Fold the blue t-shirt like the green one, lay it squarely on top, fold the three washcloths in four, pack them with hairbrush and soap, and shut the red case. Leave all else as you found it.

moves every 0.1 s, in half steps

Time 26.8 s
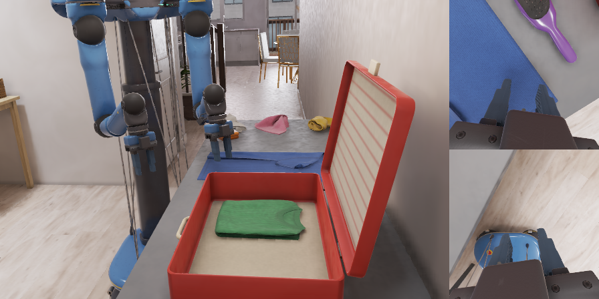C519 R429625566510598485418500443040e381600634 L494625590510598485418500443040e475599671

B500504489
B500502494
hold
hold
R513500508500494500500 L517500493500494500500
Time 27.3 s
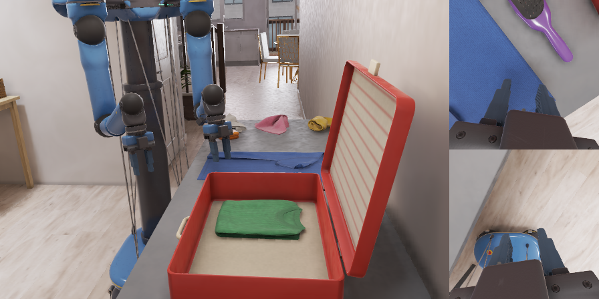C519 R428625566510598485417500444040e381600635 L494625589510598485418500443040e476599671

R532500516500488500500 L536500481500488500500
R549500523501480502500 L557500470500480500500
R562500527501474502500 L573500464499474498500
R566502529503472500500 L578500460499474498500
R563504531503472500500 L576500461500474500500
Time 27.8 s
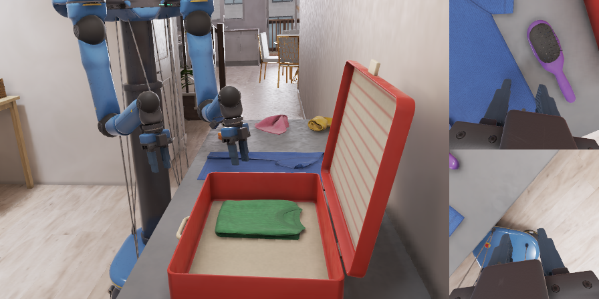C519 R443625573511599489432500427040e385599633 L512625580513598488432500427040e481596661

R560502531501472502500 L574500463499472498500
R557502527501472502500 L574500463499472498500
R556504526503472500500 L574500463499472498500
R553506525503474500500 L574502463499472498500
R552508524502474503500 L574504463499474498500
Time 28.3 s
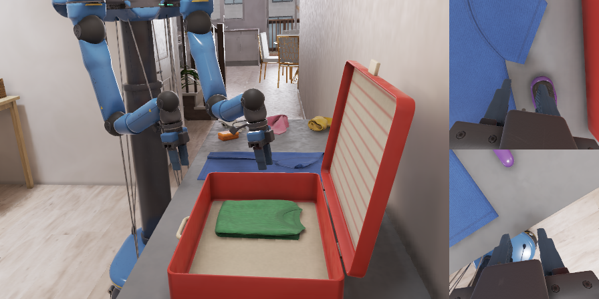C519 R459627580512599494453500412040e392598631 L533626570517598491454500411040e491589647

R551510525502472506500 L573508464500474500500
R548514524503472508500 L571514465500472500500
R544520522504474509500 L571520465499472498500
R541526519503474510500 L571528465499474498500
R540528518503474510500 L571530465499474498500
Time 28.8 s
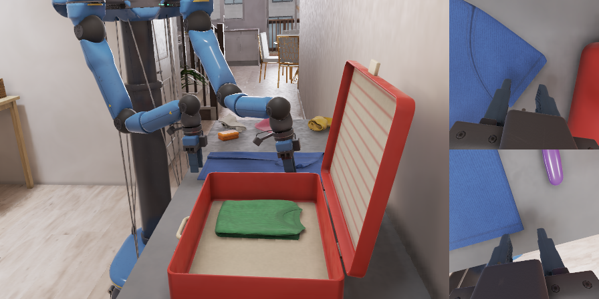C519 R471633586503600498478499402040e402594628 L553632560518598496478500402040e502576633

R532522516503478508500 L556524471499478498500
R521516512502484506500 L537518480500486500500
R509508506501492502500 L517508490500494500500
L503500498497498500500
hold
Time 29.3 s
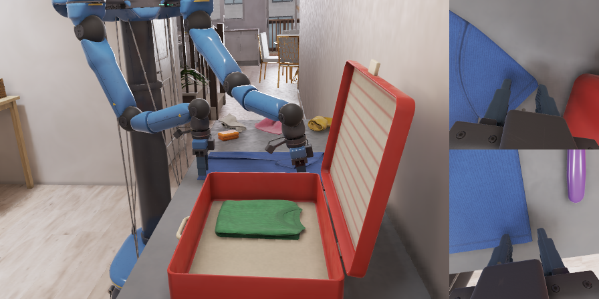C519 R475636588500600500488500401040e407592627 L560635556519598497488500401040e510564625

hold
hold
hold
R502504499 L499504498
R500508500 L500508497
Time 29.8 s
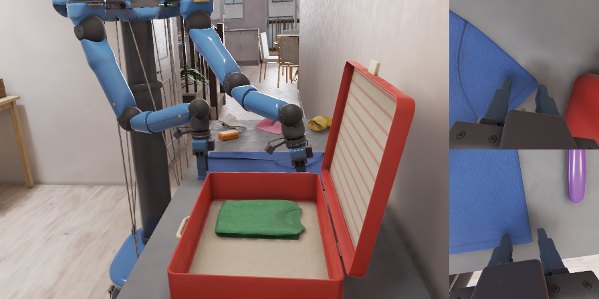C519 R476636588500600500488500401040e407592627 L560636556519598497488500401040e509564626

R500512500 L500512497502500499500
R500516500 L500514497
R502516499 L499516496
R502516499 L501516494
R499512498 L502512496
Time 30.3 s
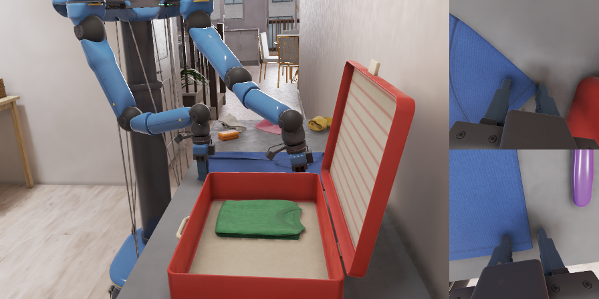C519 R476641588500600500488500401040e407593627 L560640555519598498488500401040e511559622

R499508498 L499510498
R500506500
hold
hold
R500500500
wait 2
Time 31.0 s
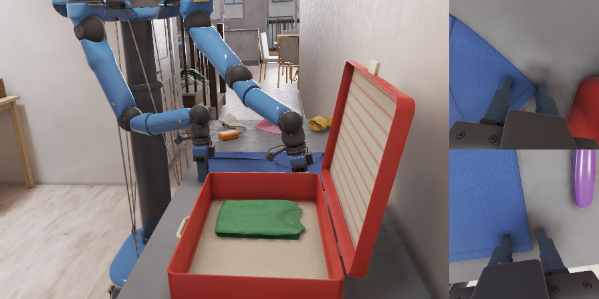C519 R476642588500600500488500401040e407593627 L560641555519598498488500401040e511557621

R500502500 L500504500
R500504500
L501506502
R500504500
hold
L502508499
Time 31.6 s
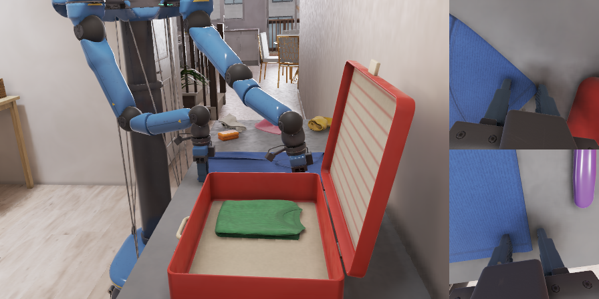C519 R476642588500600500488500401040e407593627 L560641555519598498488500401040e512556621

hold
hold
hold
R500504500498500501492 L501506502500500500492
hold
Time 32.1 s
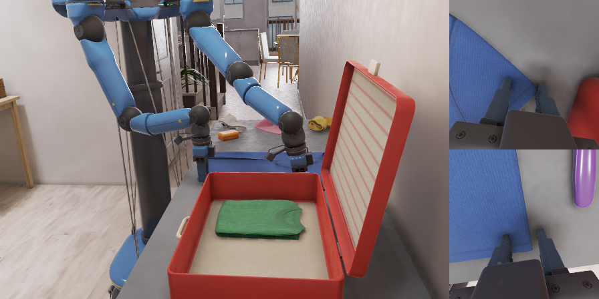C519 R476642588500600500488500401040e407593627 L560641555519598499488501401040e512554620

L500508500500502500492
hold
R500504500500500500492 L502508499498500501492
hold
R500506497500500500492 L502508499497500500492
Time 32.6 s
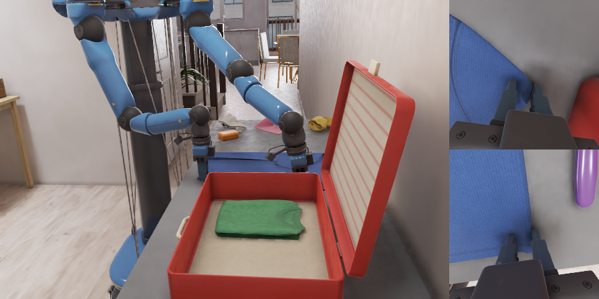C519 R476642588500600500488500401018e407593627 L561641555519598498487501401018e513552619

hold
R500506497498500501493 L500508500500500500493
hold
R500506497500500500496 L499508498500500500496
hold
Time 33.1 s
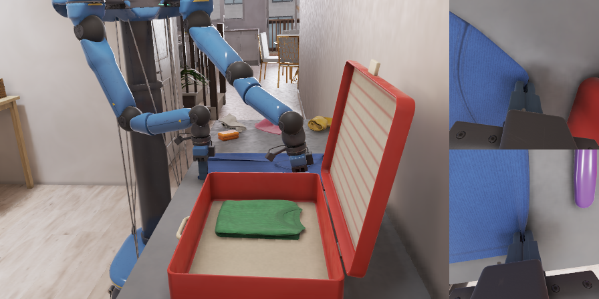C519 R476642588500600500488500401005e407593627 L560641555519598498487501401004e512554620

R499506498500502500497 L500510500500500500497
hold
L500508500
hold
R499508498
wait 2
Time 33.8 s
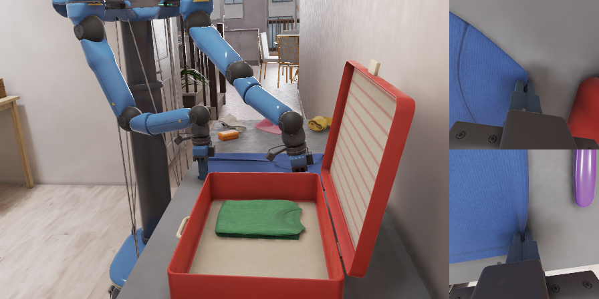C519 R476642588501600500487500401004e407593627 L560641555519598498487501401003e512554620

hold
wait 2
R500502500 L501496502497500500500
R500496500500498503500 L501484504496500501500
R500488503 L501466512491498502500
R499480508498500501500 L502450516490498503500
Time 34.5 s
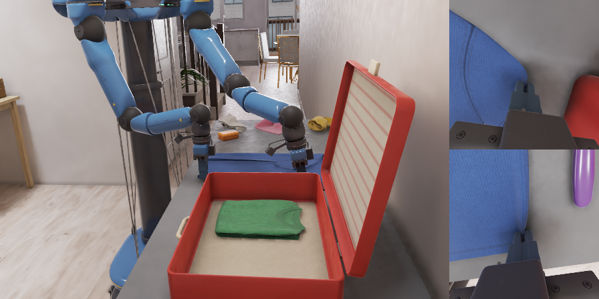C519 R476640588499600500488500401004e407593627 L561636556518598494488496401003e509565627

R499476513496500501500 L501446524488500501500
R501476514 L503448530488500501500
R502480513497500500500 L503454538490500503500
R502482516498500501500 L505456544490500503500
R501484519497500502500 L507462550491500502500
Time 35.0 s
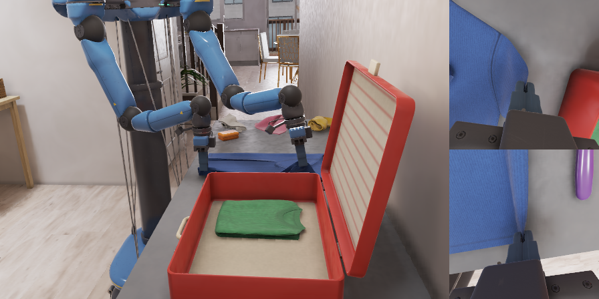C519 R476634593499600497488497401004e407593629 L562622566517597483488485402003e507578639

R503486520 L506468552491500502500
R501488522497500500500 L506472555491500502500
R502490523 L507476557491500502500
R502492523497500500500 L506480558491498502500
R504492522 L507484560491500502500
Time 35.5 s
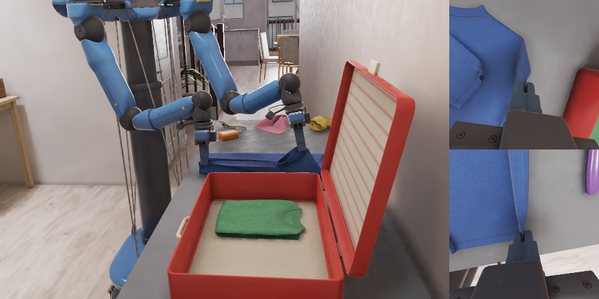C519 R477631599499600494488494401004e407594631 L563615582516595474488476404003e505586652

R503494525498500501500 L508488561491500502500
R502496523498500501500 L508494561491500502500
R502498523497500500500 L507500560493500500500
R503500525497500500500 L505504561493500500500
R503504525 L506508562491500502500
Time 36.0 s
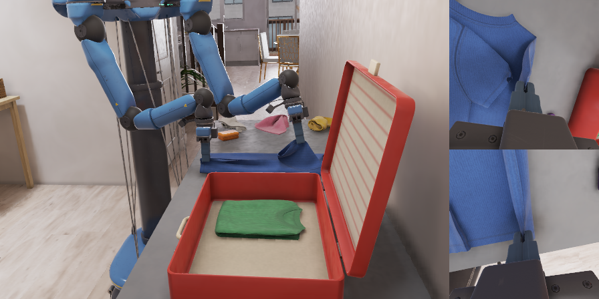C519 R478631605498600492488492401004e406594634 L565615599515593467488468406003e501593664

R502504523498500501500 L508510561491500502500
R502504523497500500500 L508514558491500502500
R502506523497500500500 L507518557490498500500
R501508522497500500500 L506524555488498501500
R501512522 L505532554490500503500
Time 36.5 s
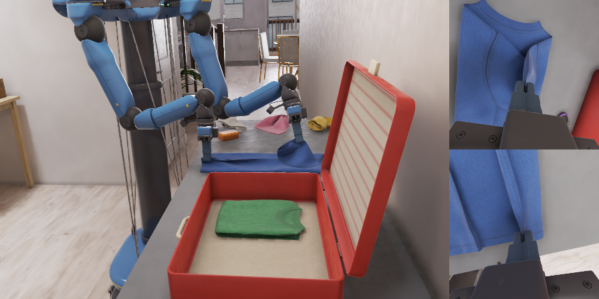C519 R478633612499599490488490401004e405595637 L567620615514589458489459410003e495597675

R501514519497500502500 L504538546491500502500
R502516516497500502500 L504544539490500500500
R501518512497500500500 L504548532488500501500
R500522510497500500500 L503554525488500501500
R500520507497500500500 L501550519490500500500
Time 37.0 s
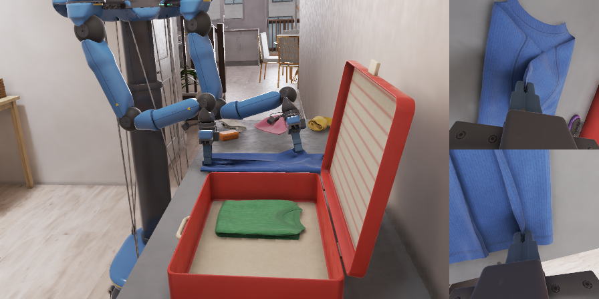C519 R479638616498599487488487402004e404596639 L568634624513585449489450414003e488599682

R501516504497500500500 L501540512493500500500
R500510503 L500526507496500501500
L500512503
hold
hold
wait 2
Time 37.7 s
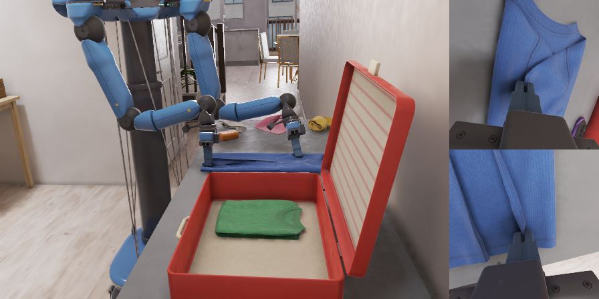C519 R479640616498599486488486402004e403596639 L568638626512583446490447416003e486600684

hold
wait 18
R500498500500500500532 L501496502497500500533
R501494502502500499500 L501490504
R502488506505500496500 L503486510
R502486509508500494500 L502486516
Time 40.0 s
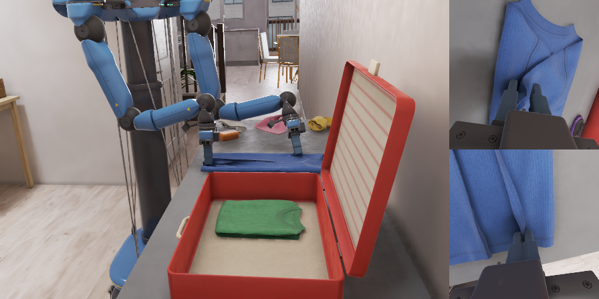C519 R479638617500599489488489401007e403596639 L569636627513583445490446416029e486600684

R500486510508500494500 L501484519
R500486507508500497500 L501484519503500500500
R499484506506500495500 L501484514504500499500
R501482502507500492500 L501484512509500498500
R501484502505500494500 L501482512512498499500
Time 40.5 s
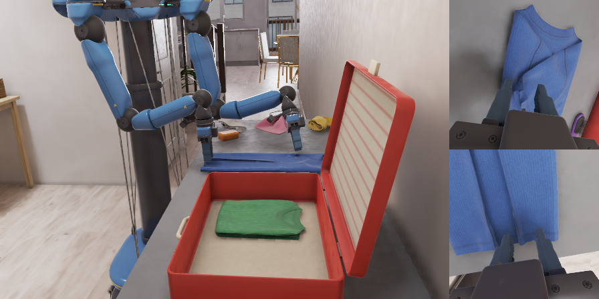C519 R479634618505600496487497401036e402596639 L569632632513585450489451414036e487599684

R501484502505500494500 L500480510512498499500
R501484502505500494500 L497480510512500499500
R500482500504500492500 L497478510512500499500
R501480502504498492500 L496478508513500498500
R501482502504500495500 L496478505513502498500
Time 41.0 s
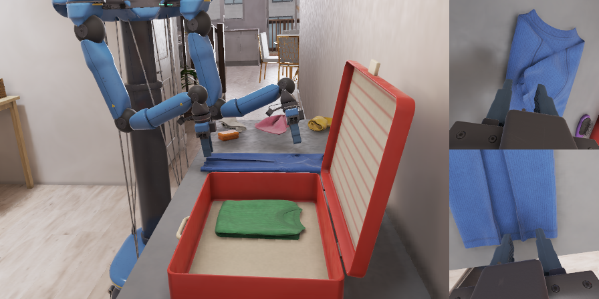C519 R480629619512599500488502401036e400597638 L568626634515590460489461408036e488599683

R500486500504500495500 L498480504510500500500
R500488500 L498486504507500500500
R500494500502500499500
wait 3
L499500498
B500500501
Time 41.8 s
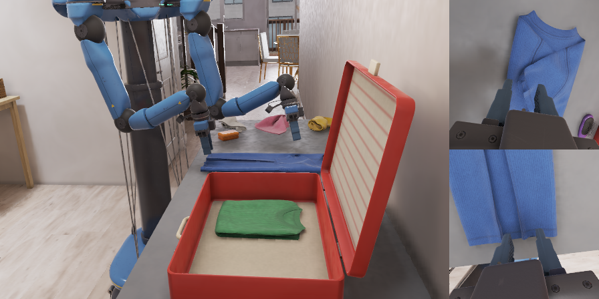C519 R480627619514599502488504401036e400597638 L568623635515592464489465407036e490599682

R497500500500502500500 L499498496 B501499502
L498498494500502500500 B501499503
R496500498 L498500494 B501499504
R496500498500502500500 L497500492500502500500 B501499505
R497500500 L498500491500502500500 B501498506
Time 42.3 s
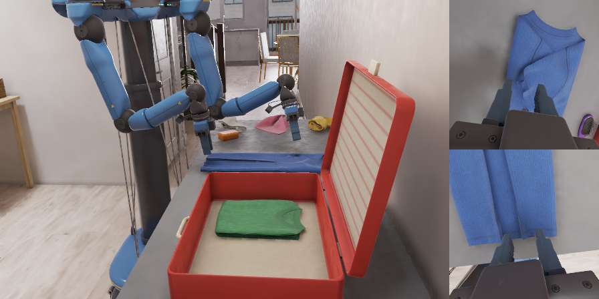C519 R480627618514599502488504401036e399597637 L568623634515592464489465407036e490599682

R496500498500502500500 L498500491500502500500 B501498507
R493498498500504500500 L497498490500504500500 B502498508
R494498499500504500500 L495498486500504500500 B502498508
R496500498500504500500 L497500485500504500500 B502497509
R495500496500504500500 L497500485500504500500 B502497510
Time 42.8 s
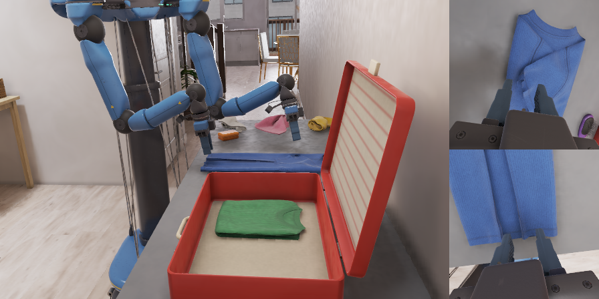C519 R480627619514599502488504401036e399597635 L568624634515592464488466407036e490599682

R492500496500504500500 L495498484500504500500 B503497511
R492500496500504500500 L494498482500504500500 B503497512
R493500498500506500500 L494500482500506500500 B503497513
R492500496500506500500 L496500481500506500500 B503496513
R490500497500506500500 L495500479500506500500 B503496514
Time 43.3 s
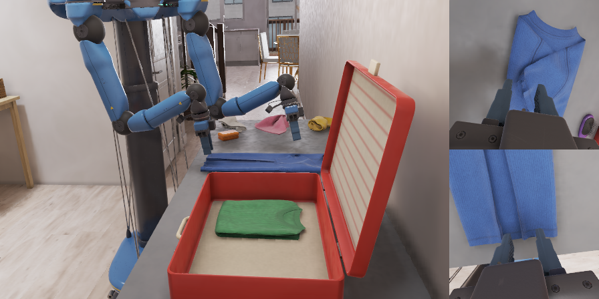C519 R480627619514599502488504401036e399598633 L568623634515592464488466407036e490598682

R490500497500506500500 L493500478500506500500 B503496515
R489498496500506500500 L493498478500506500500 B504496515
R489498496500506500500 L492498476498506501500 B504496516
R489500496500506500500 L494500475498506501500 B504495517
R489500496500508500500 L494500475500506500500 B504495518
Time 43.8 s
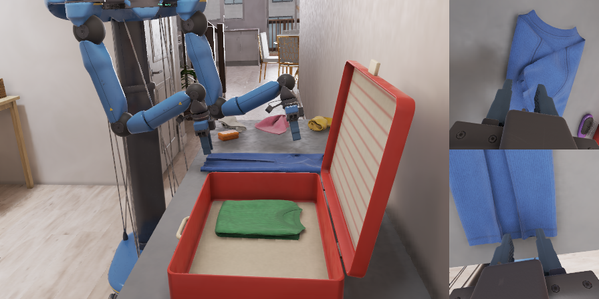C519 R480627619514599502488504401036e398598629 L568624634515592464489465407036e490598682

R489500496500508500500 L493498473500508500500 B504495518
R488500497500506500500 L491498472500508500500 B504495519
R488500497500508500500 L491500472500508500500 B505495519
R489500496500508500500 L491500472500508500500 B505495520
R488500494500508500500 L493500470500508500500 B505494520
